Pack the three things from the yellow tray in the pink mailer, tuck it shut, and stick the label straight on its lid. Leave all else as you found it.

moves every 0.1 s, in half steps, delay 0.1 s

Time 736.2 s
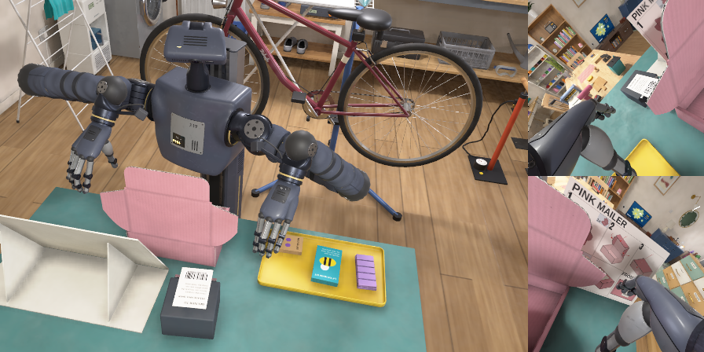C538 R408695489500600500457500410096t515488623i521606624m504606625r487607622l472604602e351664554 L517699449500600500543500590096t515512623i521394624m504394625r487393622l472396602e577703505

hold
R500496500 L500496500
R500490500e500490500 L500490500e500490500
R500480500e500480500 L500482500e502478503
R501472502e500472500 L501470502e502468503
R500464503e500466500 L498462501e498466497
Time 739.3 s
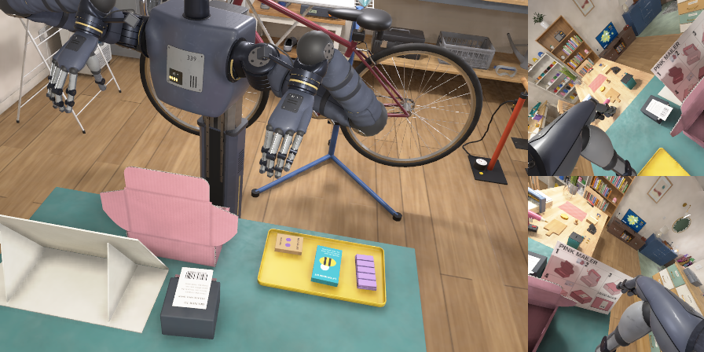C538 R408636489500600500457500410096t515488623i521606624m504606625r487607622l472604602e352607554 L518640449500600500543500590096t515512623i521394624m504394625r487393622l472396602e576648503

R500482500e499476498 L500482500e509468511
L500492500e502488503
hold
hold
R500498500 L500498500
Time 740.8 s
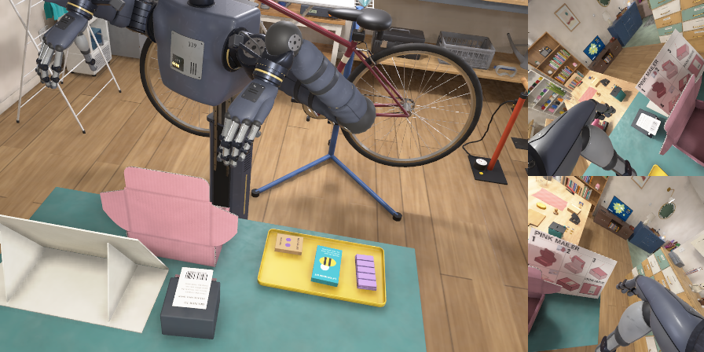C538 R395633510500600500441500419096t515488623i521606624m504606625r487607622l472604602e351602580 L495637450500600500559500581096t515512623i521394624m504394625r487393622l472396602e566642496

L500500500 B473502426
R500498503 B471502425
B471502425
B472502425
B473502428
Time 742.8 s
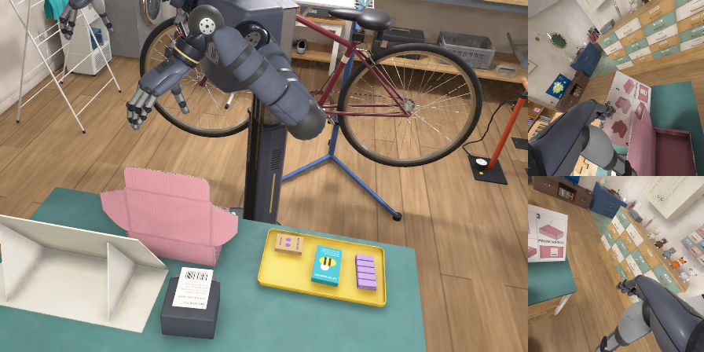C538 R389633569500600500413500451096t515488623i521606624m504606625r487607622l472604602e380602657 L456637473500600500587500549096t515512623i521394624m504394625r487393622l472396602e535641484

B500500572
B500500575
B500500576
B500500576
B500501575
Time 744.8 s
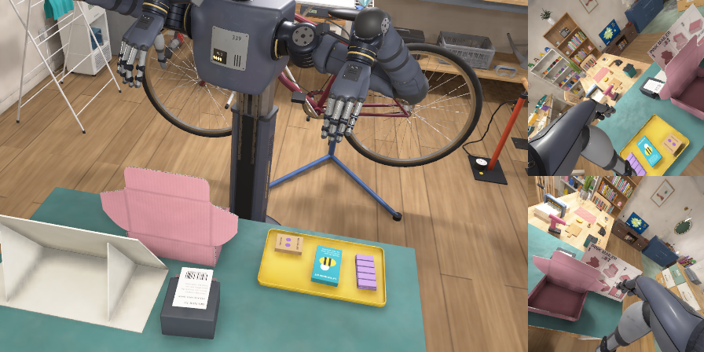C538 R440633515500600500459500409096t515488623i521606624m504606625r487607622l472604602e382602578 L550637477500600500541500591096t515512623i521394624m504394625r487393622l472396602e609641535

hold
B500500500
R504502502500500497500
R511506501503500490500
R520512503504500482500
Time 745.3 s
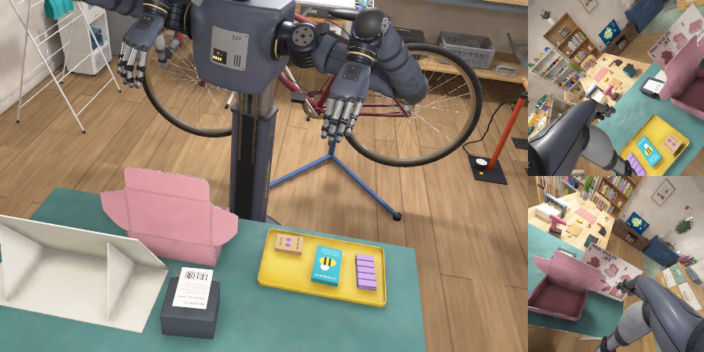C538 R441633515502600500459501409096t515488623i521606624m504606625r487607622l472604602e382602578 L550637477500600500541500591096t515512623i521394624m504394625r487393622l472396602e609641535

R529516505506498475500e493516498
R540518507509498465500e492518499
R551516511513502457500e490522497
R559512515517504449500e488534494
R566506517519504440500e485540497
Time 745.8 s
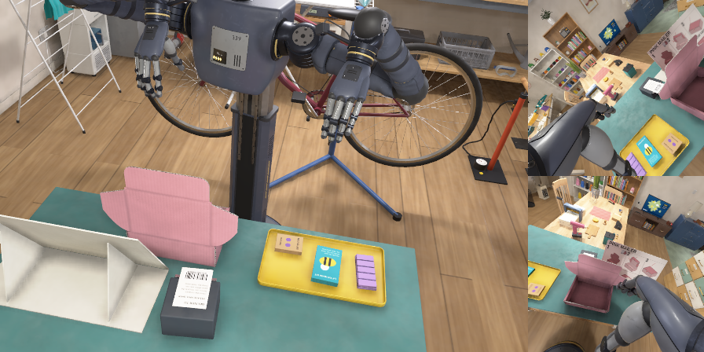C538 R453637518533594509462522410096t515488623i521606624m504606625r487607622l472604602e380607577 L550637477500600500541500591096t515512623i521394624m504394625r487393622l472396602e609641535

R571496521523506432500e483546498
R573482522530510427500e483550498
R569466520536516419500e483552501
R561446516544520413500e482556503
R549428511550522408500e484562505
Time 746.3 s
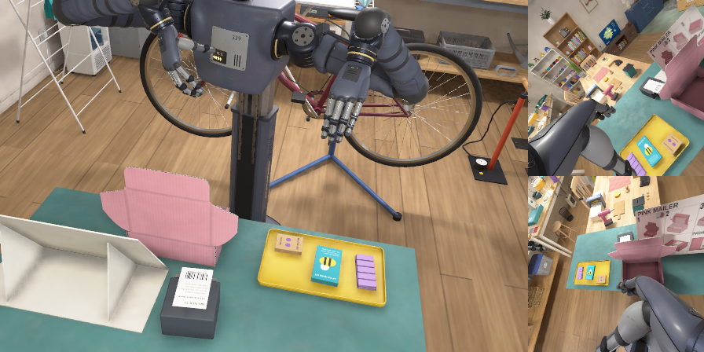C538 R475631524586546522484565426096t515488623i521606624m504606625r487607622l472604602e376619576 L550637477500600500541500591096t515512623i521394624m504394625r487393622l472396602e609641535

R527414499558524405500e485568507
R502404483567526400500e486568511
R473400465575526397500e485570517
R440406448581526395500e486572521
R408422430588526395500e488574524
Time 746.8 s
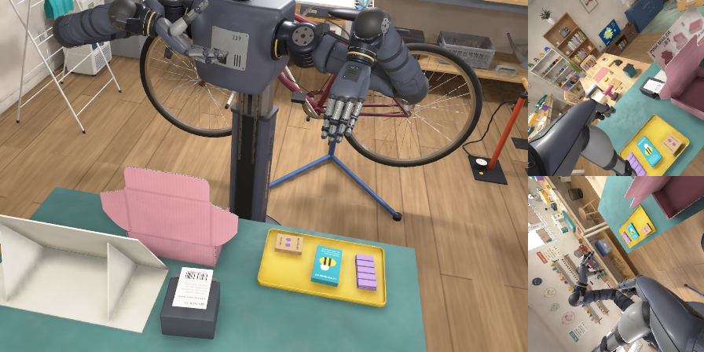C538 R476602518586450496547584474096t515488623i521606624m504606625r487607622l472604602e372636579 L550637477500600500541500591096t515512623i521394624m504394625r487393622l472396602e609641535

R379450414592524394500e492574526
R357484403595520391500e495574529
R346522401599518389500
R356558404597518393500
R385586412590516401500
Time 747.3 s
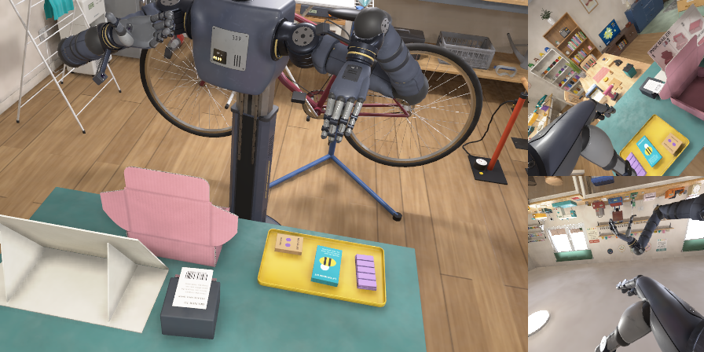C538 R437596491508437422600507505096t515488623i521606624m504606625r487607622l472604602e369655586 L550637477500600500541500591096t515512623i521394624m504394625r487393622l472396602e609641534

R414604425585514407500
R437618438581514412500
R452632454579516416500
R464644472578518417500e519538498
R474648490574520423500
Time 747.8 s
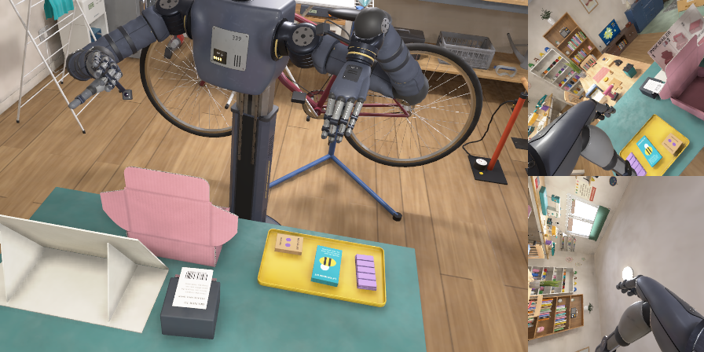C538 R416631472475522406570437467096t515488623i521606624m504606625r487607622l472604602e373667588 L550637477500600500541500591096t515512623i521394624m504394625r487393622l472396602e609641534

R486650505573520431500
R493648520572520442500
R498638534569522452500
R497618542562522462500e515526503
R487588543550524474500e518528501
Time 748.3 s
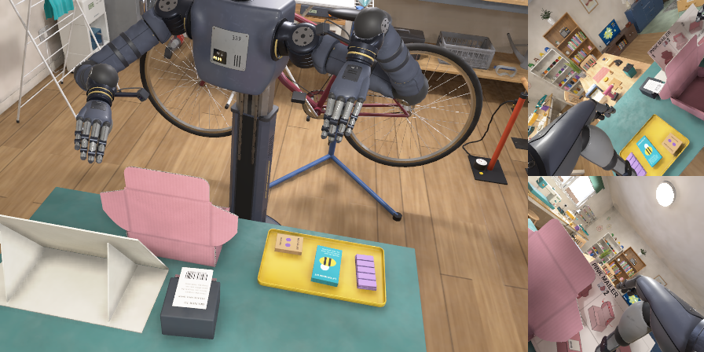C538 R414674479492585448522451416096t515488623i521606624m504606625r487607622l472604602e377675589 L550637477500600500541500591096t515512623i521394624m504394625r487393622l472396602e609641534

R475560540541524484500e520526500
R468542537532522493500e520524500
R467534536528522494500e519524498
R470528533525520496500e519522498
R473524531522518496500e519518498
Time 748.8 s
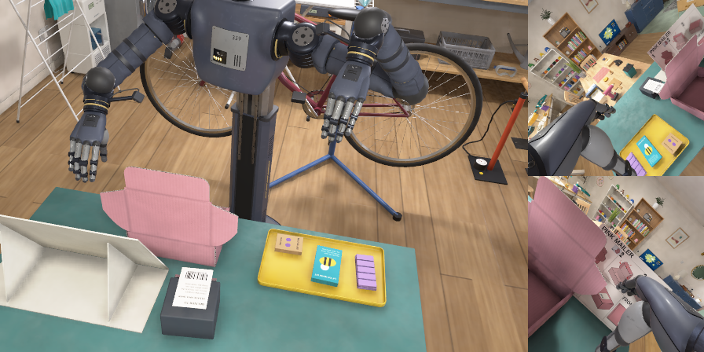C538 R407689491497598481496481402096t515488623i521606624m504606625r487607622l472604602e382683590 L550637477500600500541500591096t515512623i521394624m504394625r487393622l472396602e609641535

R479522529519514495500e516516501
R484518528518512497500e512514499
R485516524515510496500e510510500
R491512517510508497500e507508500
R494506512507504500500e506504498
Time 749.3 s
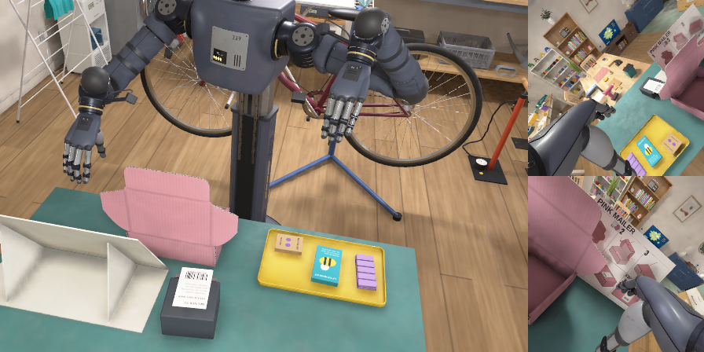C538 R401694499500600497484497401096t515488623i521606624m504606625r487607622l472604602e386688590 L550637477500600500541500591096t515512623i521394624m504394625r487393622l472396602e609641535

R498504507504502499500
hold
hold
L502514499500506500500t500499500i500501500m500502500r500502500l500501501
L502526496499512498500t500496501i500505501m500505500r500505500l500503502e519490531
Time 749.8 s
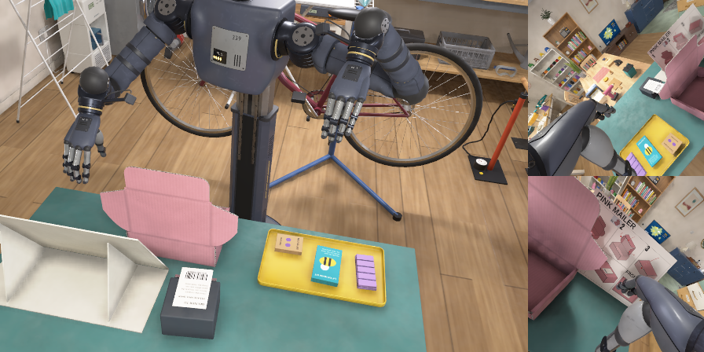C538 R401695500500600500482500402096t515488623i521606624m504606625r487607622l472604602e387688590 L550637477500600500542500591096t515512623i521394624m504394625r487393622l472396602e609641535

Re498500501 L502536493497518500500i500506501r500505500e508518517
L505552491497526500500t500493501i500507501m500505500r500505500
L509570485497532500500i500504500m500505500r500505500l500503502
L511578484497534500500t500493501i500502500m500501500l500504502
L510578487498534497500t500499500m500501500r500501500l501500500
